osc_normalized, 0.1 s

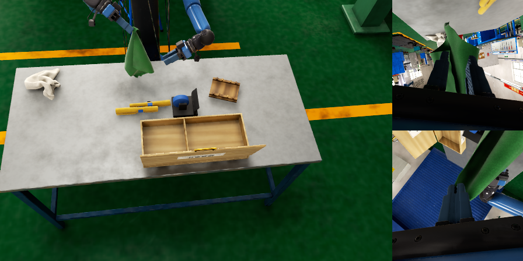R 463 -102 1260, 48 69 -54, -74 -1 -67, 2. L 458 54 1039, 16 -89 -42, 94 0 35, 30. Base. Camera 1534 -88 2312, -46 15 -88, 18 98 8

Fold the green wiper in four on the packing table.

[0.000, 0.000, 0.000, 0.000, 0.000, 0.000, 1.00, 0.000, 0.000, 0.000, 0.000, 0.000, 0.000, 0.37, 0.000, 0.000, 0.000]
